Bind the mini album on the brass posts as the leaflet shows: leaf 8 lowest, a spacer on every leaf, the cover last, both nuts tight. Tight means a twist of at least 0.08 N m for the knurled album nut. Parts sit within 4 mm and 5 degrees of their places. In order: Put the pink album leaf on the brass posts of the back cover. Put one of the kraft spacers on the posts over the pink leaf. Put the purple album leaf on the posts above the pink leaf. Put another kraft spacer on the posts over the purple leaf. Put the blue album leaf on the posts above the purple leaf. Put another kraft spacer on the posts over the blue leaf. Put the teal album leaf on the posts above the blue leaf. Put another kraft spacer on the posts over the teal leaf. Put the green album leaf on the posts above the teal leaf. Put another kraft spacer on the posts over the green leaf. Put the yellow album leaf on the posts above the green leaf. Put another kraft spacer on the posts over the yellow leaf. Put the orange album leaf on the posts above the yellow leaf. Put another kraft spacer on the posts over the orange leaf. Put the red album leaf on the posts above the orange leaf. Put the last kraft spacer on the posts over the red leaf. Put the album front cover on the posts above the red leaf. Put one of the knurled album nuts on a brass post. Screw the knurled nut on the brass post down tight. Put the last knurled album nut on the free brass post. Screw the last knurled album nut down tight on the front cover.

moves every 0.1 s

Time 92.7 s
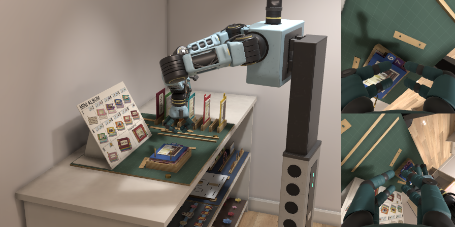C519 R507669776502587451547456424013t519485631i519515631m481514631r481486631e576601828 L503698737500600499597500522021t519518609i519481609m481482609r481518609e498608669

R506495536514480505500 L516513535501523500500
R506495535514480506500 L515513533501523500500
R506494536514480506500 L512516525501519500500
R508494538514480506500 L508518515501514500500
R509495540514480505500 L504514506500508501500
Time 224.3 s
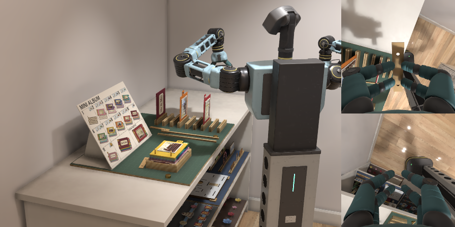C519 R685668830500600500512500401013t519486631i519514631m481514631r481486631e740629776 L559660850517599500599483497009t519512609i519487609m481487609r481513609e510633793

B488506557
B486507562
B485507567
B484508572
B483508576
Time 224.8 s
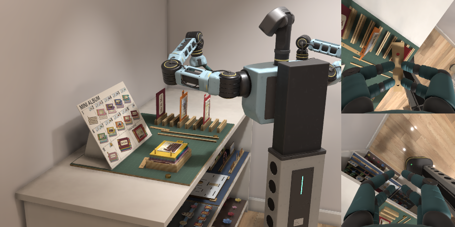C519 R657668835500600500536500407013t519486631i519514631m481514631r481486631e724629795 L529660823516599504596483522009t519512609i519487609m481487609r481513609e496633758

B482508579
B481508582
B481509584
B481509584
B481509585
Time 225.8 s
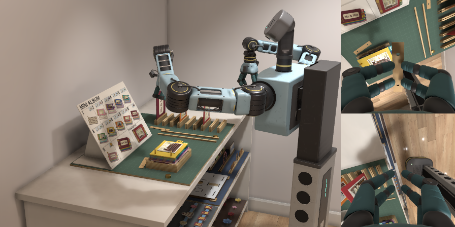C519 R589668817500600500583500445013t519486631i519514631m481514631r481486631e666629824 L491660734511599513566483573009t519512609i519487609m481487609r481513609e502633662

B484508573
B485508568
B486507563
B487506557
B488506552
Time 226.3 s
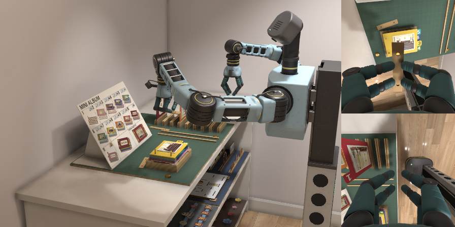C519 R567668799500600500594500466013t519486631i519514631m481514631r481486631e640629824 L492660695508599515547483587009t519512609i519487609m481487609r481513609e520633627

B490505545
B492504538
B493503531
B494503524
Lt500497497i500504498m500504498r500497498 B496502516
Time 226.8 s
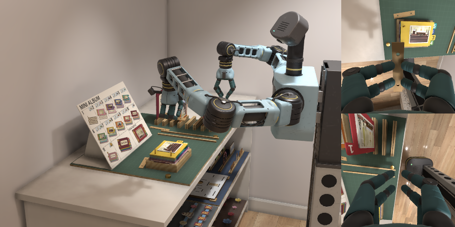C519 R558668789500600500597500477013t519486631i519514631m481514631r481486631e626629822 L496660677506599516536483592009t519512609i519487609m481487609r481513609e534633610

B499501508
hold
hold
hold
hold
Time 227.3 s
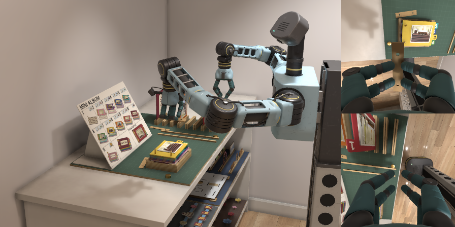C519 R557668788500600500598500478013t519486631i519514631m481514631r481486631e624629822 L496660676506599516535483592009t519512609i519487609m481487609r481512609e535633609

hold
hold
hold
R491499509500501500500 L500490502
R480498519500502500500 L498485506e497489509
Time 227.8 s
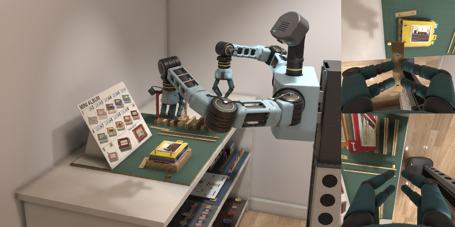C519 R556668790500600500597500478013t519486631i519514631m481514631r481486631e624628822 L496659676506599516535483592009t519512609i519487609m481487609r481512609e535632609

R468497531500503500500 L494502514e495490513
R459496538500503500500 L489529521
R454496543501504501500 L486550526
R451496545501504501500 L485558527
R451496546501505501500 L485560528
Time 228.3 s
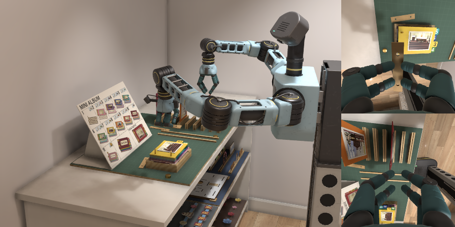C519 R538667807501600499596498473013t519486631i519514631m481514631r481486631e614622820 L491673686507599515535483592009t519512608i519486609m481487609r481512609e532634616

R452495546501505501500e460482486 L486559528
R452495545502505502500e456485483 L488556527
R452495545502504502500e451488478 L489551523
R454495543502504502500 L493541515
R457496540502504502500 L497530507
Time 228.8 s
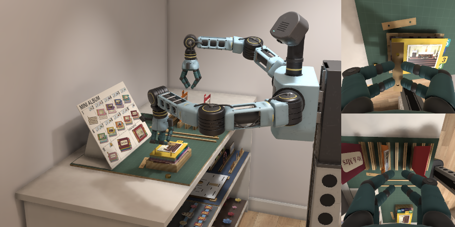C519 R517665827501600498594498466013t519486631i519514631m481514631r481486631e594616812 L486694696507599515535483592009t519512608i519486609m481487609r481512609e530642626

R469503528 L500517502
R482510515
R493510506502501501500 Lt500498499m500505496
R499506502
hold
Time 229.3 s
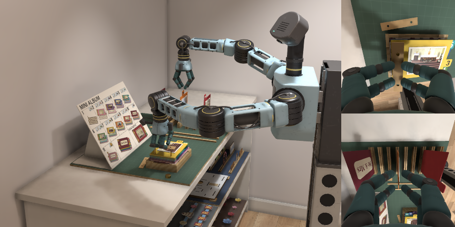C519 R511668833500600500593499464013t519486631i519514631m481514631r481486631e583619806 L486698696506599516535483592009t519512609i519487609m481487609r481513609e530644626

hold
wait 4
R502498497
hold
hold
R501499498
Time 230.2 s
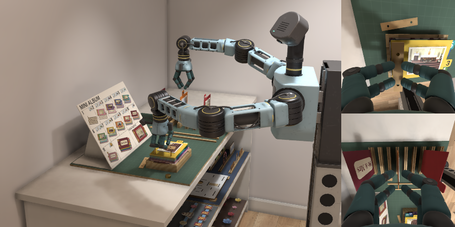C519 R511668832500600500593500464013t519486631i519514631m481514631r481486631e583618807 L486698696506599516535483592009t519512609i519487609m481487609r481513609e530644626

hold
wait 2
L501501499
L502502498
L502504498
L502504498501501499500
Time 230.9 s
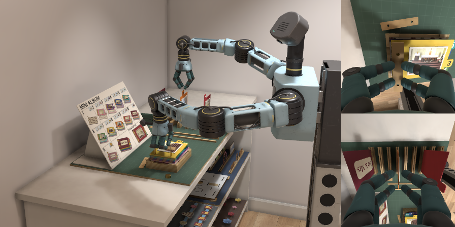C519 R511668832500600500593500464013t519486631i519514631m481514631r481486631e583619807 L486699696506599516535483592009t519512609i519487609m481487609r481513609e530645626

L502505499
L502504499
L502504499
L501504499
L501504499
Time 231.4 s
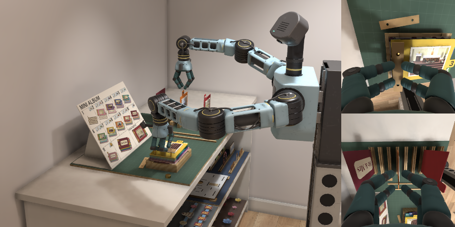C519 R511668832500600500593500464013t519486631i519514631m481514631r481486631e583619807 L486701696507598516536482592009t519512609i519487609m481487609r481513609e530646626

L502503499
L502503498
L501503498
L500504498
L499504498
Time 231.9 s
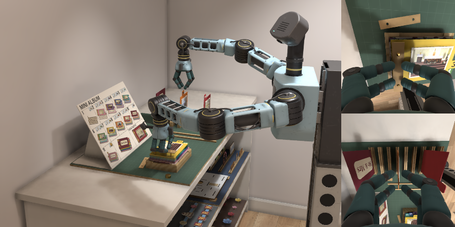C519 R511668832500600500593500464013t519486631i519514631m481514631r481486631e583619807 L486702696507598516536482592009t519513609i519487609m481487608r481513609e530646626

L500503498
L502502498
L502502498
L501502499
hold
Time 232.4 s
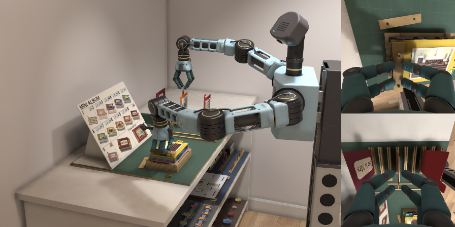C519 R511668832500600500593500464013t519486631i519514631m481514631r481486631e583619807 L486703696507598516536482592009t519513609i519487609m481487608r481513609e530647626

L502502500
L502501499
L501501499
hold
hold
L501500499
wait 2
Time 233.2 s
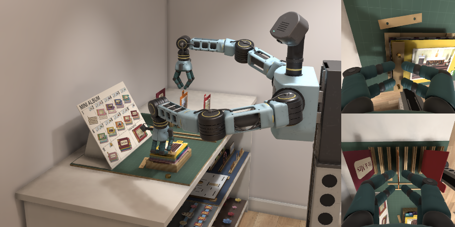C519 R511668832500600500593500464013t519486631i519514631m481514631r481486631e583619807 L486704696507598516536482592009t519513609i519487609m481487608r481513609e530647626

R502509499 L501502499497500502500t500497499i500504497m500503498
R502519499 L501504499494500503500
R502526499 L501506499491500504500
R501526499 L501507499491500504500
R501523499 L501506499492500504500
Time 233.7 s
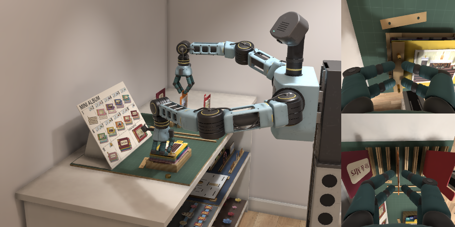C519 R511675832500600500593500464013t519486631i519514631m481514631r481486631e584621808 L486706696503600508536491593009t519513610i519487609m481488608r481513609e530647629

R502518499 L501505499493500503500
R502510498 L501502499495500502500
hold
hold
Rt500506500i500495500m500495500r500504500 Lt500498499i500503498m500503499r500497498
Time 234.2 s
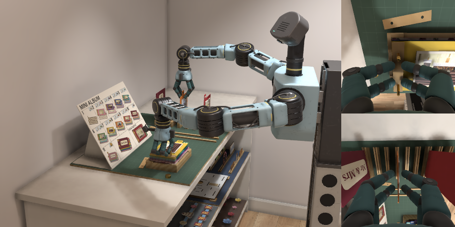C519 R511680832500600500593500464013t519486631i519514631m481514631r481486631e584623809 L486707696500600501536499593009t519513609i519487609m481487608r481513609e529646631

Lt500499500i500501500m500501500r500499500
R501499499t500506500m500495500r500504500 Lt500501500i500499500m500499500r500501500
Rt500506500i500495500m500494500r500504500 Lt500504500i500497500m500497500r500504500
Ri500495500m500495500r500504500 Lt500506500i500495500m500495500r500506500
Rt500501499i500495500m500497499r500504500
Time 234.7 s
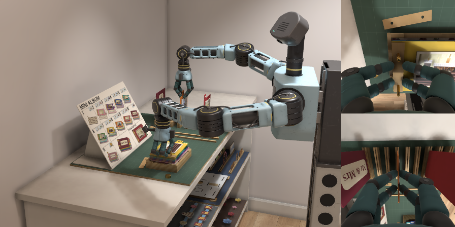C519 R511680832500600500593500464000t519493632i519508631m481508632r481491631e584623809 L486707696500600501536499593015t519516609i519485609m481485609r481516609e529646631

Ri500501500m500500499r500504500 L501500499
Rt500508497i500491496m500490496r500507497
Rt500519491i500477486m500475486r500521487
Rt500526484i500464474m500463474r500533476 Lt500501501
Rt500528481i500462470m500461469r500535472
Rt500527482i500463471m500462470r500534474
hold
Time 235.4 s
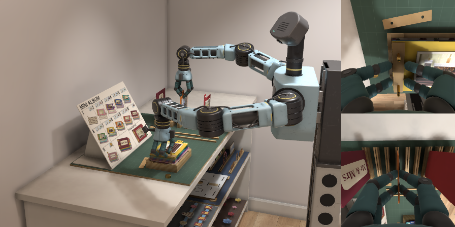C519 R511681832500600500593500464000t519495631i519506631m481506631r481495630e584623809 L486707696500600501536499593020t519518609i519482609m481482609r481519609e529646631

hold
L501498499
L501489499
L501477499t500501501
L501462499
L501452499t500500499
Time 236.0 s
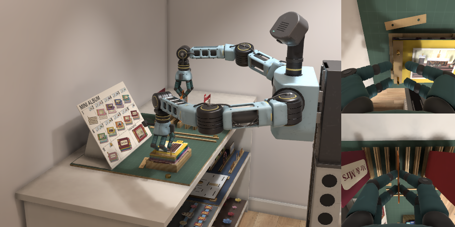C519 R511681832500600500593500464000t519495631i519506631m481506631r481495630e584623809 L486699696500600501536499593021t519519610i519482609m481482609r481519609e529643631

L501449499
L500452499499500500500
L500461499
L500471499
L500483499
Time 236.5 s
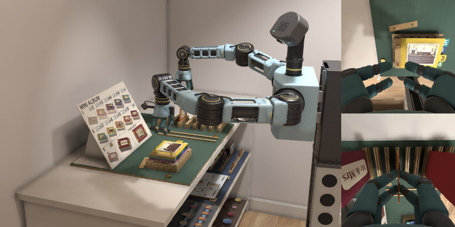C519 R511681833500600500593500464000t519495631i519506631m481506631r481495630e584623809 L486682696500600501536500593021t519519609i519482609m481482609r481519609e529636632

hold
hold
hold
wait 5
R501492498 L502499498
R501484498
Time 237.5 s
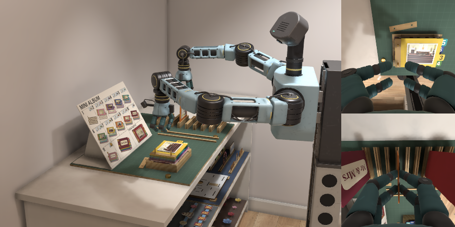C519 R511680833500600500593500464000t519495631i519506631m481506631r481495630e584623809 L486681696500600500536500593021t519519609i519482609m481482609r481519609e529635632

R501474498
R500468495 L501500498
R496469484498502500500t500526483i500463470r500534473
R490475469496504498500
R484483452494506497500
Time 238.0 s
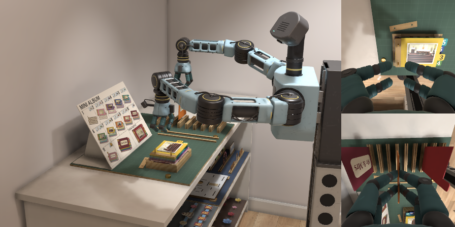C519 R509669828501600498593499462000t519495631i519506631m481506631r481495630e582619806 L486681696500600500536500593021t519519609i519482609m481482609r481519609e529635632

R480489442493508496500
R480494435490510495500
R483497435487512494500
R488499440484514494500
R492501446483515493500
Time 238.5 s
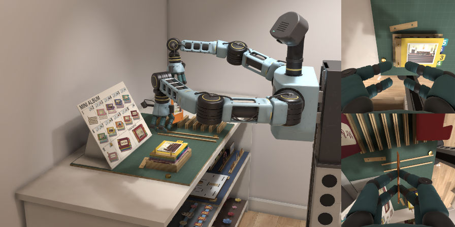C519 R501666803506598482585486450000t519495631i519506631m481506631r481495630e573619797 L486681695500600500536500593021t519519609i519482609m481482609r481519609e529635632

R497502453483516493500
R500504457483516492500e492508493
R502504462482516493500
R503504465482516493500
R504504466482516493500
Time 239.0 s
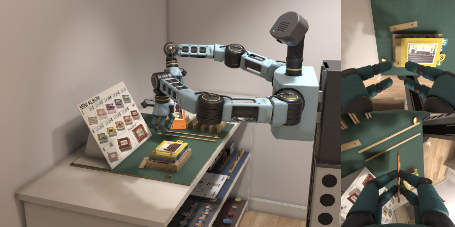C519 R499668784509590457569463438000t519495631i519506631m481506631r481495630e571622796 L486681695500600500536500593021t519519609i519482609m481482609r481519609e529635632

R505504467482517492500
R505505467482517492500
R505505467482517492500
R504505467482516493500
R504506467482516493500
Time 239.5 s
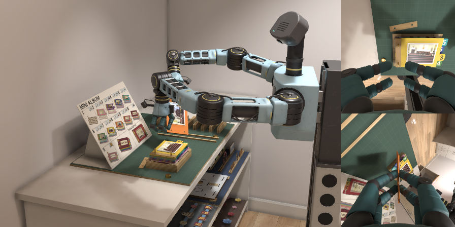C519 R500669769505575434548440436000t519495631i519506631m481506631r481495630e575627802 L486681695500600501536500593021t519519609i519482609m481482609r481519609e529635632

R504507468482516493500
R504509468483516492500
R503510469483517492500
R503510469482517493500
R503511469482517493500t500525484i500462469
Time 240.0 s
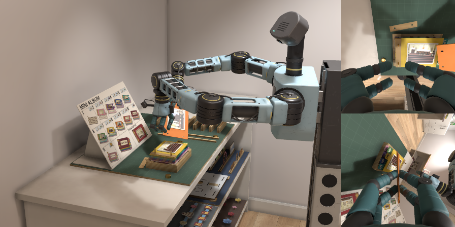C519 R501673755495556417526421445000t519495631i519506631m481506631r481495630e580633808 L486681695500600501536500593021t519519609i519482609m481482609r481519609e529635632

R503512469482516493500e511514508
R502513469483516493500e509514508
R502513469483517492500 L501499499
R502514469483517492500
R502515470483517493500
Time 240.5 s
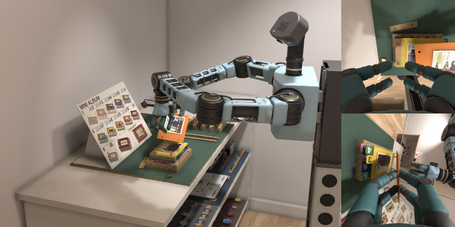C519 R501678741479535409505407463000t519495631i519506631m481506631r481495630e584639811 L486681695500600500536500593021t519519609i519482609m481482609r481519609e529635632

R500520470484515494500
R498524470486513495500
R497523476490509496500
R497518483494506497500
R498510492
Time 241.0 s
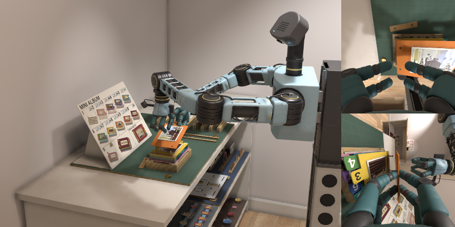C519 R499686730466521408493402481000t519495631i519506631m481506631r481495630e585649810 L486681695500600500536500593021t519519609i519482609m481482609r481519609e529635632

R500505496
hold
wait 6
R501499500
hold
hold
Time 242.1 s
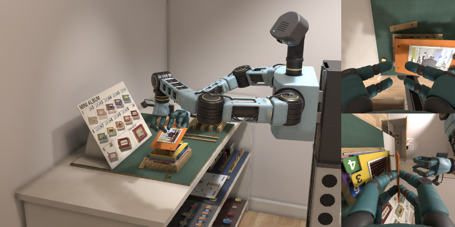C519 R499687729465520409492402481000t519495631i519506631m481506631r481495630e584650810 L486681695500600500536500593021t519519609i519482609m481482609r481519609e529635632

R501501500499500501500
R500503501499500502500
R500505501499500503500
R500505501499500503500
R500505500
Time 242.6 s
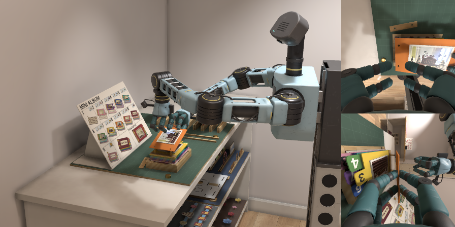C519 R499689730464518408495402483000t519495631i519506631m481506631r481495630e584652809 L486681695500600500536500593021t519519609i519482609m481482609r481519609e529635632

R500504500
R501503499
R503502499
R502501500
R501500501t500524485i500462468
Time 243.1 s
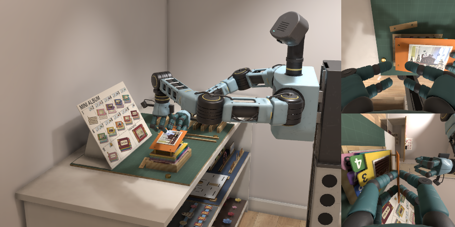C519 R499691730464518408496402483000t519495631i519506631m481506631r481495630e584653809 L486681695500600500536500593021t519519609i519482609m481482609r481519609e529635632

R501500501501499500500
hold
R501500498501500499500
R500501497501500499500
R499501497
